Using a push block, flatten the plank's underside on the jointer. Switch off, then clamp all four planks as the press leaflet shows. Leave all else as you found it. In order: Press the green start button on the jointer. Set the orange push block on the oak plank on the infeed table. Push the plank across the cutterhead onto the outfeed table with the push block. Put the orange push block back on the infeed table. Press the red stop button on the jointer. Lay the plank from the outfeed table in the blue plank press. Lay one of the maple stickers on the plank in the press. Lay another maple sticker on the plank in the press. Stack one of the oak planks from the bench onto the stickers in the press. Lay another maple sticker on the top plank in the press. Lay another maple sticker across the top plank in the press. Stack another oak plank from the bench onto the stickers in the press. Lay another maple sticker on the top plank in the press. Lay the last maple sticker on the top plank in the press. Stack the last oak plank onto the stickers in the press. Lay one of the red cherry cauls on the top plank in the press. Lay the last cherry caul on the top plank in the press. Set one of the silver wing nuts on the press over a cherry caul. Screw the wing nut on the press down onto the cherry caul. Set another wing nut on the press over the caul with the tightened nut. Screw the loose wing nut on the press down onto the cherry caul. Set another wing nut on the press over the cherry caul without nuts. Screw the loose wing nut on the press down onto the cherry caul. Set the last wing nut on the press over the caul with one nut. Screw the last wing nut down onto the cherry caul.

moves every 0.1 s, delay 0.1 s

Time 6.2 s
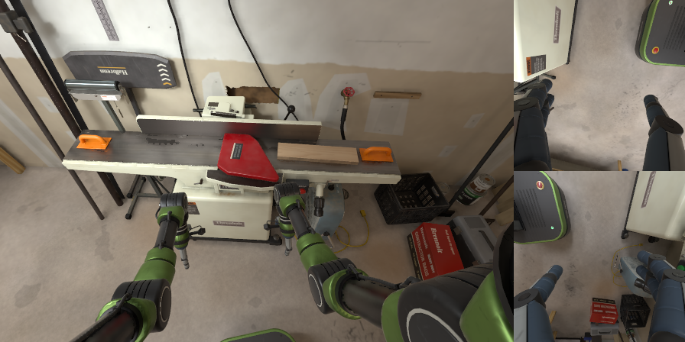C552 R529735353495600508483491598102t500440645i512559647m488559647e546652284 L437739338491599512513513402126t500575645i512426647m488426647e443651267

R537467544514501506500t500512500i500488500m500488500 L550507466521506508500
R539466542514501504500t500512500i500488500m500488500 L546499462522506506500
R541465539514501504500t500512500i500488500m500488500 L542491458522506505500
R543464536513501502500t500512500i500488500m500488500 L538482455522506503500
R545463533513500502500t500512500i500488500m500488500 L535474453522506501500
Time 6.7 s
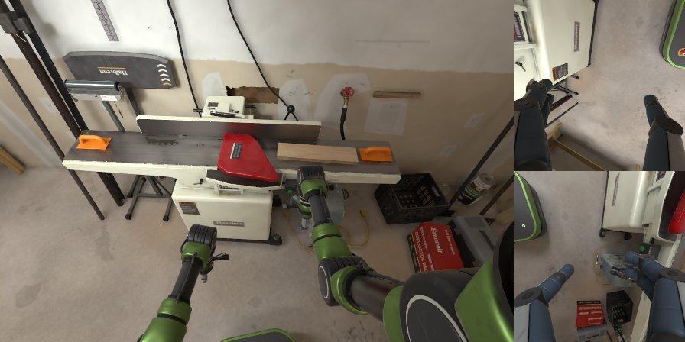C552 R546720372488595528486471594062t500460646i512539647m488539647e551651287 L456737323484589543501544410126t500575645i512426647m488426647e445658237

R547463529513500501500t500512500i500488500m500488500 L530466452522506499500
R549463526513500500500t500501500i500499500m500499500 L525460452522505497500
R550462523513501499500t500511498i500492499m500492499 L520455454520505495500
R551462520512501498500t500505500i500496500m500496500 L516451456519505494500
R551461517512500498500i500495500m500495500 L512447459518505493500
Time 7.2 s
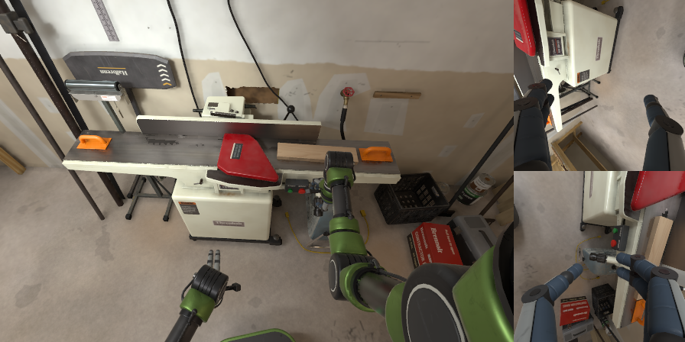C552 R563707382488590542486456589040t500472645i512529646m488529646e557651288 L465722307490575565498565424126t500575645i512426647m488426647e431654209

R552461514512500497500t500508498i500493499m500493499 L509445462517505492500
R543468510509500497500t500520493i500484496m500484496 L506454470513504493500
R528480505t500498500i500500501m500500501 L504470481
Rt500492503
R504497500i500508502m500508502
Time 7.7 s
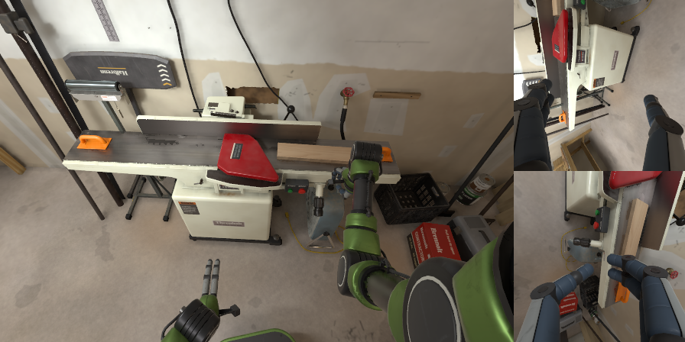C552 R579696386490585552484447584033t500475645i512525647m488525647e561650289 L468706297499564577500577436126t500575645i512426647m488426647e417647197

hold
R500499499501500500500t500498500
hold
hold
hold
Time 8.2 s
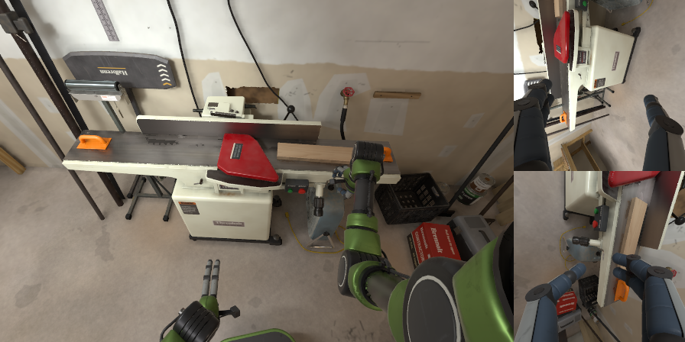C552 R579696386490585552484447583038t500472645i512527647m488527647e561650288 L468706297499564577500577436126t500575645i512426647m488426647e417647196

hold
hold
R499499499 L499500499
hold
R499498498
L500500498
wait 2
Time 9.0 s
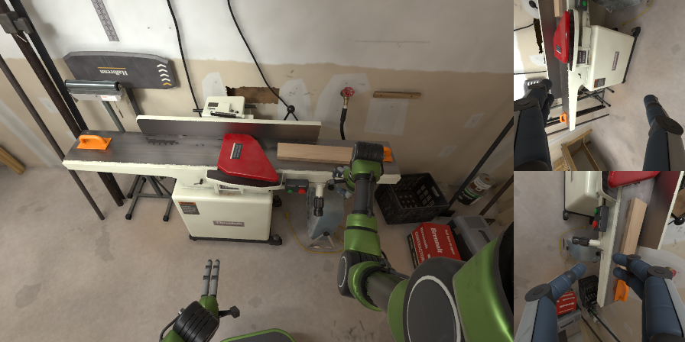C552 R579696386490585552484447583038t500472645i512527647m488527647e561650288 L468706297499564577500577436126t500575645i512426647m488426647e417647196

hold
hold
B505498498
B512495496
B520491493
B528487490
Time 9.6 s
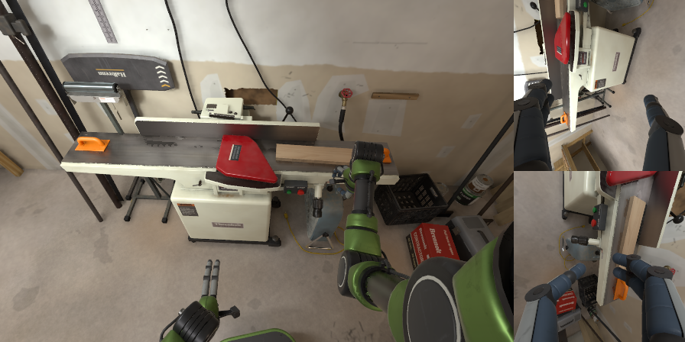C552 R579695387490584553484446583038t500472645i512527647m488527647e562650291 L468706298499564577501577436126t500575645i512426647m488426647e418647199

B535483487
B541480484
B547478482
B552476481
B555474480
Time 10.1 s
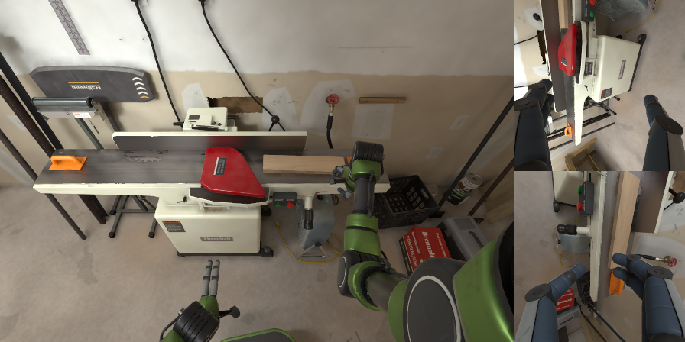C552 R579696386490585552484447583038t500472645i512527647m488527647e561650289 L468706297499564577500577436126t500575645i512426647m488426647e417647197

B557472478
B559471477
B560471477
B560471478
B558472478
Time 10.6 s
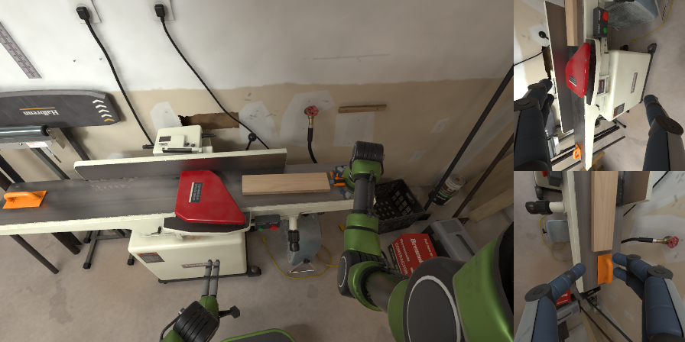C552 R579696386490585552484447583038t500472645i512527647m488527647e561650288 L468706297499564577500577436126t500575645i512426647m488426647e417647196

R500499498 B555474479
B551476480
B547478482
B542480485
B535483487
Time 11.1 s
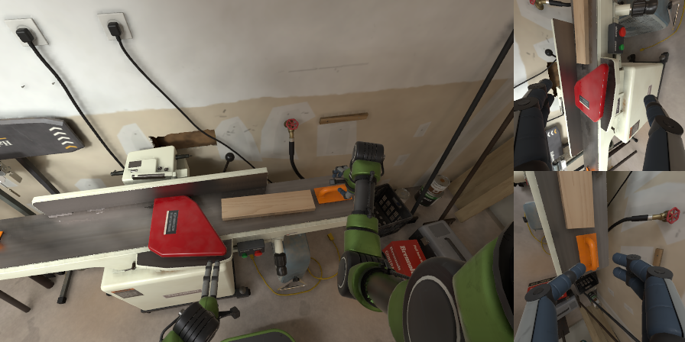C552 R579696385490585552484447583038t500472645i512527647m488527647e560650285 L468706296499564577500577436126t500575645i512426647m488426647e416647193

B528486489
B521490492
B513494495
B505498498
hold
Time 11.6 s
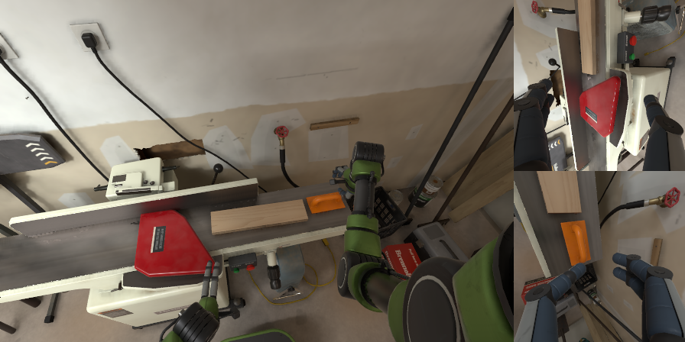C552 R578696385490585552484447583038t500472645i512527647m488527647e560650286 L467706295499564576500576436126t500575645i512426647m488426647e416646195

hold
hold
hold
hold
hold
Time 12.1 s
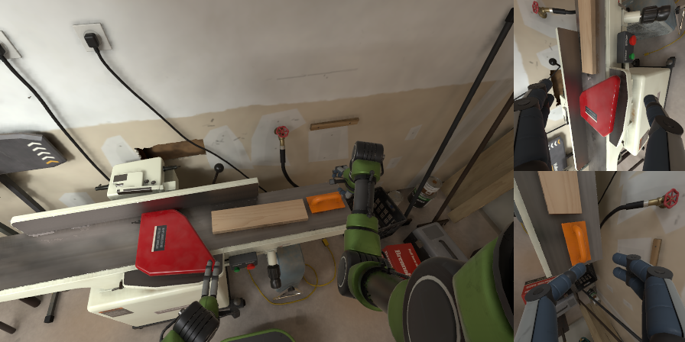C552 R579696386490585552484447583038t500472645i512527647m488527647e561650288 L468706297499564577500577436126t500575645i512426647m488426647e417647196

hold
hold
hold
hold
hold
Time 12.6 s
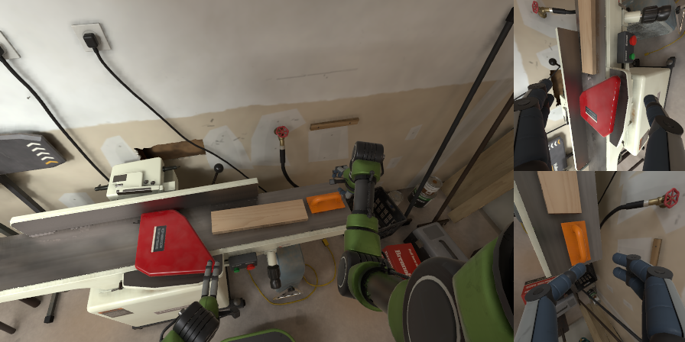C552 R579696386490585552484447583038t500472645i512527647m488527647e561650288 L468706297499564577500577436126t500575645i512426647m488426647e417647197

hold
R500500499
R500504499e500505500 L500504499e500505500
R500512498e500513500 L500512498e500513500
R500521498e500521500 L500522498e500521500
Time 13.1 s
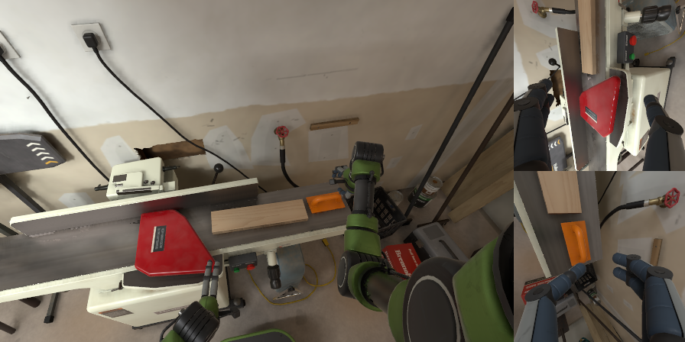C552 R579696386490585552484447583038t500472645i512527647m488527647e561650288 L468707297499564577500577436126t500575645i512426647m488426647e417647196

R500529499e500526500 L500530499e501526500
R500532499e500528500 L500532499e501528500
R500532499e500528500 L500532500e501529500
R500529499e500528500 L500529499e501528500
R500526499e500528500 L500527499e500528500
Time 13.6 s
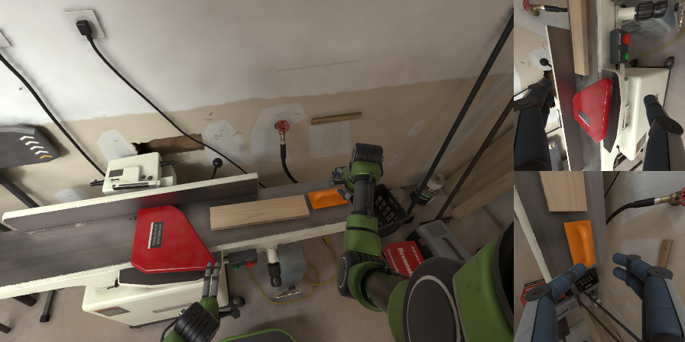C552 R579698386490585552484447583038t500472645i512527647m488527647e561650288 L468708297499564577500577436126t500575645i512426647m488426647e417647197

R500521499e500528501 L500522499e500528499
Re500520501 Le500520499
hold
hold
hold
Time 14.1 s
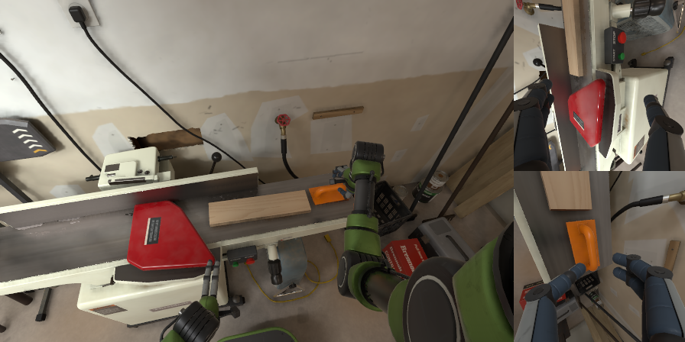C552 R579696386490585552484447583038t500472645i512527647m488527647e561650288 L468706297499564577500577436126t500575645i512426647m488426647e417647196

hold
R501515504 L505516510501501500500
R503530510 L511531521502501500500
R504543515 L515542531503502500500
R505547517 L518546535503502500500
R505545517 L518547537503503500500
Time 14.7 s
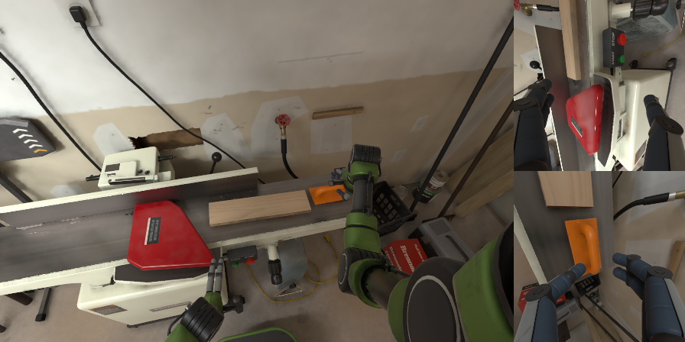C552 R580705390490585552484447583038t500472645i512527647m488527647e562649292 L471716304500563578500578437126t500575645i512426647m488426647e423651203

R504541515500499500500 L518547538503503500500
R502532512 L516546538503503500500
R499524510 L516545539503503500500
R498518509 L515544541503503499500
R497515508 L514541542503503499500
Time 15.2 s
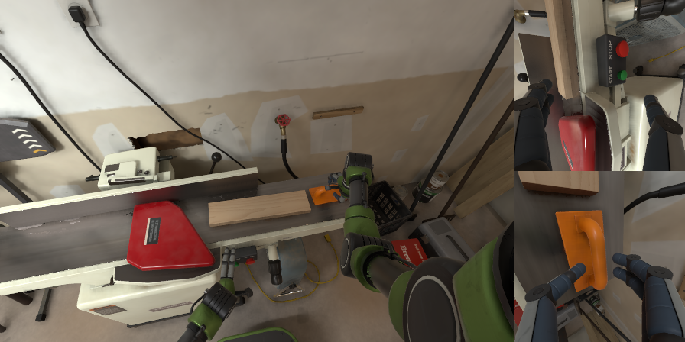C552 R581719395489585552484447583038t500472645i512527647m488527647e563645299 L478734319503559581497581441126t500575645i512426647m488426647e435656218

R498510505 L508529544
L500516542501502500500
L496506534
R499499499 L495501524
L496499517
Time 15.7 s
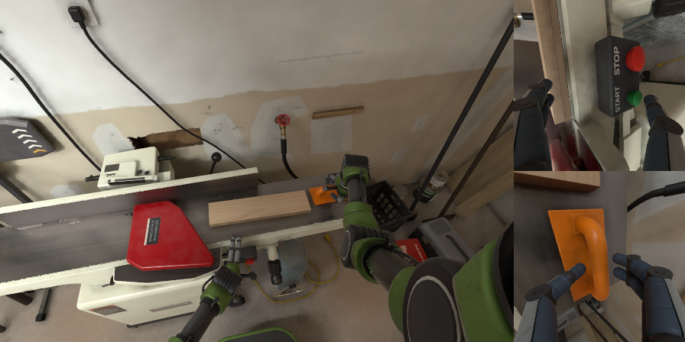C552 R580723397489585552484447583038t500472645i512527647m488527647e564643301 L480744335506557582496582443126t500576645i512426647m488426647e443658231

L497499513
L497499511
Lt500494503
Lt500491504
Lt500489505
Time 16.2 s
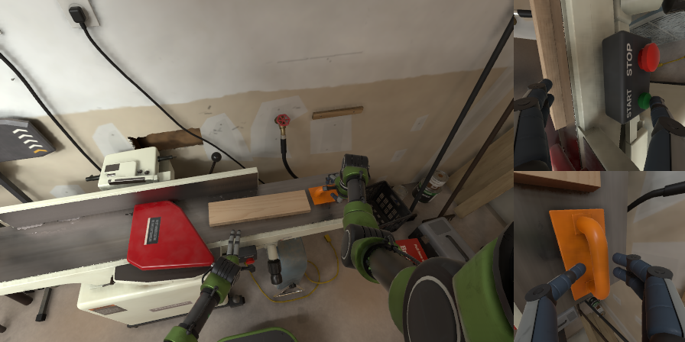C552 R580723398489585552484447583038t500472645i512527647m488527647e563643302 L479743339506560580497580440126t500582642i512426647m488426647e444658234

Lt500488506
Lt500487506
Lt500485506
Lt500484506
Lt500484506
